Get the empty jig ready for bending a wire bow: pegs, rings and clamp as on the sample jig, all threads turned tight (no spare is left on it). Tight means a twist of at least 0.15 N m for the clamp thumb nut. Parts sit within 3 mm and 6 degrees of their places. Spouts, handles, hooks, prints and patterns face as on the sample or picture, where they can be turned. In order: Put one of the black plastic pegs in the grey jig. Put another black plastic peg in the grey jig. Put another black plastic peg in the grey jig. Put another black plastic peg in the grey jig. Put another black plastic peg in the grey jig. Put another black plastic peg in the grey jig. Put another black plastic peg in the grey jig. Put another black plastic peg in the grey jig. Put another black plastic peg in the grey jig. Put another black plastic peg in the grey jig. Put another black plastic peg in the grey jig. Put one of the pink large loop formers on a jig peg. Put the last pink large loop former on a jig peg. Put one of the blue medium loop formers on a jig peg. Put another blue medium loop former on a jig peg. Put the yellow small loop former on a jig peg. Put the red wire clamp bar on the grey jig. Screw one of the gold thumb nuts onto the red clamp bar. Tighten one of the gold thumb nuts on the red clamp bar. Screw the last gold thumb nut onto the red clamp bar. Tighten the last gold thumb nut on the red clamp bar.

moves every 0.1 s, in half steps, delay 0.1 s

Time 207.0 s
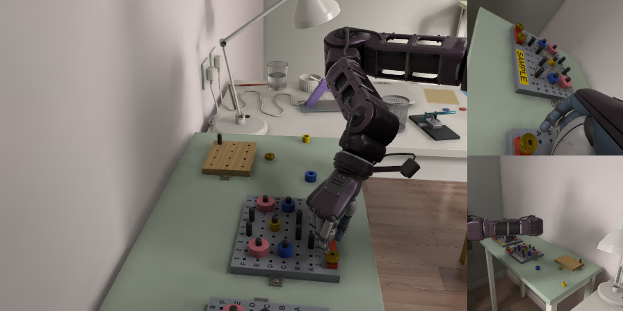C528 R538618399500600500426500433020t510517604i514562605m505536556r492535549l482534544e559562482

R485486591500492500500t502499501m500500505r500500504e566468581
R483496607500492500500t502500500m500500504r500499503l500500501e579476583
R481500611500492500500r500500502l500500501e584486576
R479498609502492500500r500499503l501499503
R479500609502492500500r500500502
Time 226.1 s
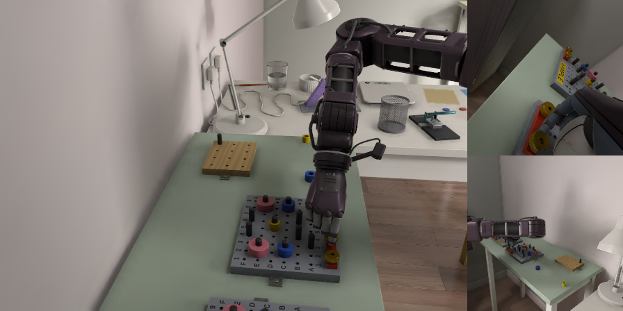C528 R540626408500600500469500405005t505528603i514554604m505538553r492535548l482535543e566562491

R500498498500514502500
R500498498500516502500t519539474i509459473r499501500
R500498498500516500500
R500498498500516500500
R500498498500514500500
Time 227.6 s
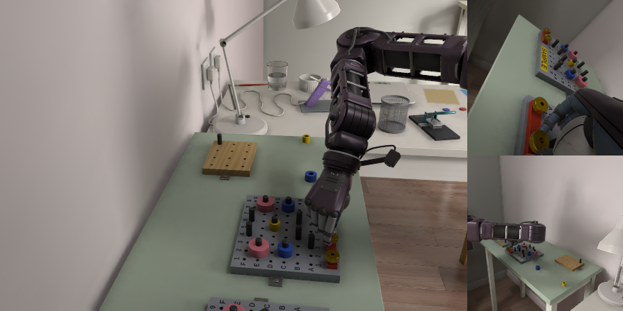C528 R540626408500600499446499416005t505528603i514554604m505538553r491536547l482535543e567567492

hold
R500498498502510500500
R500498498502516500500
R502498498502514500500
hold
hold
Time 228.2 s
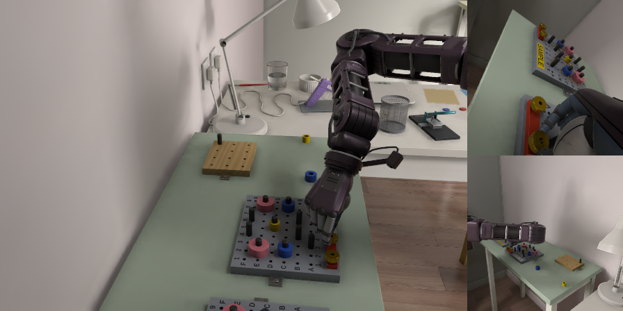C528 R540626408500600500441500420005t505528603i514554604m505538553r491536547l482535543e567568492

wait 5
R502496498t513523491i503477491
Rt499500500i500499500
Rt500498500i500502500
R500494500t501497500i500504500
R500482500t505492500i500506500m500499502r500500501l500500501
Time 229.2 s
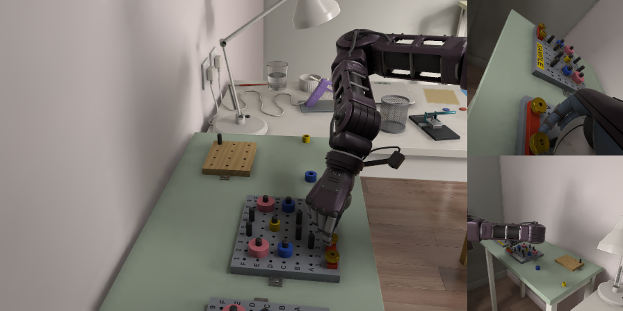C528 R541625408500600500440500420009t503525603i514557605m505538553r491536547l482535543e567568492

R500468500500502500500t506494501i499504500m500499504r500499504l501498502
R496450502500508500500t506484501i499515500m500498506r500499503l500499504
R489434509500518500500t504482501i499517500m500499506r501497503
R478422521500526500500t503485500i499513500m500500505r501498503l500500502
R466416534500532500500t502492500m500500504l500500501e520440518
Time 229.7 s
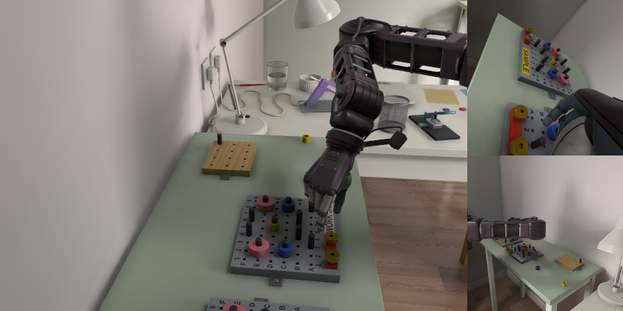C528 R538612411500600500432500427037t511506604i513575605m505536560r492533552l482533547e568560493

R459414541500534500500t502497500r500500502l500500501
R455414544500534500500r499501503l501499503
R455416544500534500500
R455416544500536500500l500500501
R455418544502536500500l500500501
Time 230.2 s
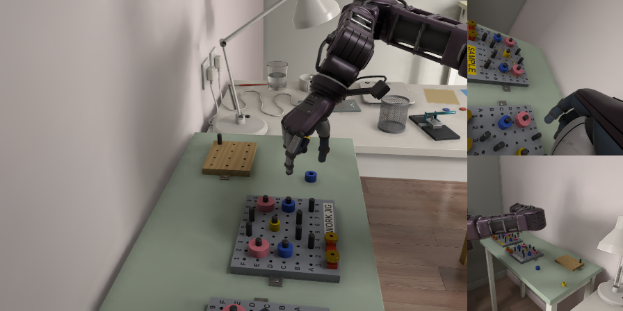C528 R527591422500600499413500450040t513503604i512576605m505536562r491534555l482533549e574547496

R457422542502532502500
R466436532500526502500
R477454523500518500500
R487476512502510500500
hold
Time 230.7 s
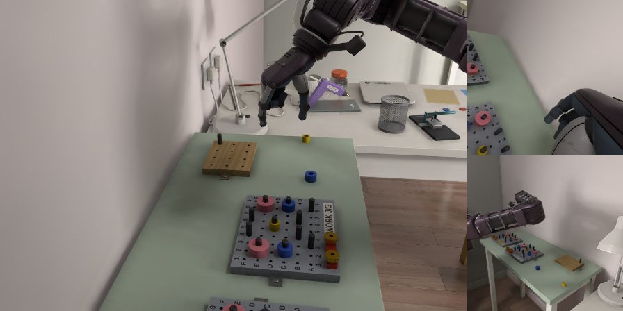C528 R520577430500600500405500468040t513503604i512576605m505536562r491534556l482533550e575540496

hold
R502500498
hold
hold
hold
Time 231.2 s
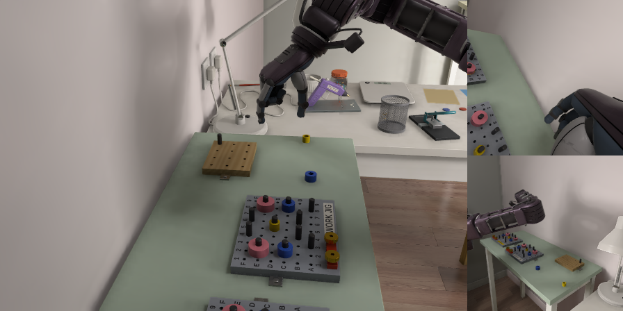C528 R519577430500600500405500469040t513503604i512576605m505536562r491534556l482533550e575540496

hold
hold
hold
hold
hold
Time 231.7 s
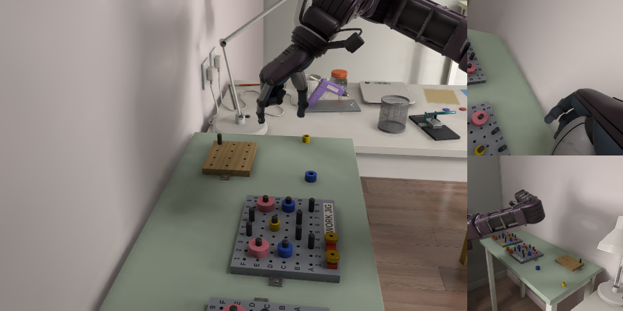C528 R519577430500600500405500469040t513503604i512576605m505536562r491534556l482533550e575540496

done
